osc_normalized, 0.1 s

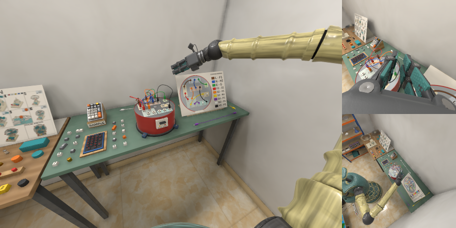R 801 -274 336, 57 68 -46, 63 -72 -29, 17. Base. Head -18 34. Camera 134 -28 495, 79 -26 -56, -31 -95 0

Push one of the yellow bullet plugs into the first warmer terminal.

[0.021, -0.170, -0.071, -0.068, 0.095, -0.014, 0.70, 0.000, 0.000, 0.000, 0.000, 0.000]
